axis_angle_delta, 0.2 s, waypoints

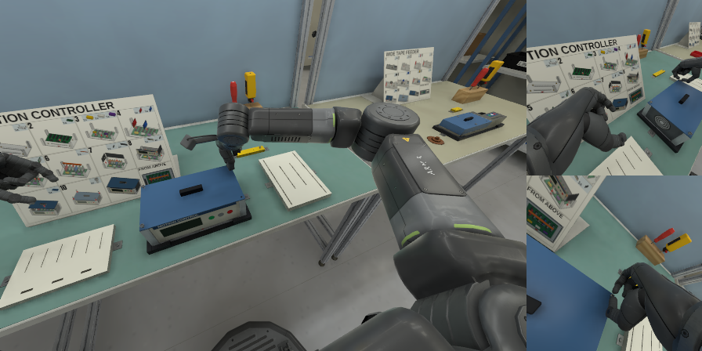R 558 -112 96, -2 -6 -100, 100 1 -2, 1, tips 18 34 106, 19 55 108, 6 44 66, -10 42 59, -22 41 54. L 546 315 174, -22 -61 -77, -94 33 0, 30, tips 15 -15 124, 15 -78 126, 6 -44 74, -10 -40 66, -22 -38 59. Base. Camera 100 -30 502, 65 -29 -70, -38 -92 2

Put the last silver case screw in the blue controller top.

right position: 0.0 0.0 0.0; rotation: -0.29 -0.96 0.00 0.8; gripper: 0.6; thumb: 0.0 -0.1 0.0; index: -0.1 0.6 0.0; middle: 0.0 -0.1 0.4; ring: 0.0 0.0 0.1; little: 0.0 0.0 0.2
left position: 0.0 0.0 0.0; rotation: 0.93 0.31 0.18 0.4; gripper: 3.1; thumb: 0.0 0.1 0.0; index: 0.0 0.0 0.0; middle: 0.0 0.0 -0.1; ring: 0.0 0.0 0.0; little: 0.1 0.0 0.0
base: 0.0 0.0 0.0
